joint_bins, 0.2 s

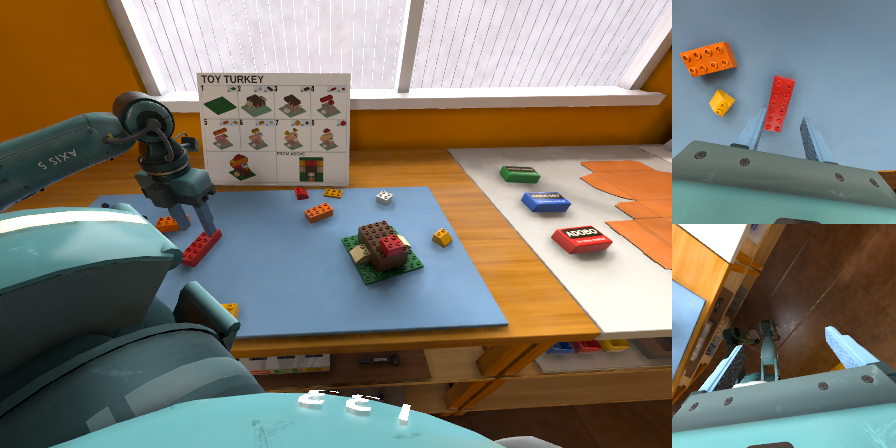R joints -9 130 33 103 -46 98 -149, 359 -319 301, 0 0 -100, 0 -100 0, 110. L joints 96 117 -87 123 -87 99 30, 223 500 76, 0 0 -100, 41 -91 0, 48. Torso joints 255. Base. Head 38 41. Camera 96 52 411, 59 46 -66, 61 -79 0

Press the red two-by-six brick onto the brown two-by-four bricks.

128 128 128 128 128 128 128 255 125 131 121 127 124 120 124 112 128 128 128 128 128 128
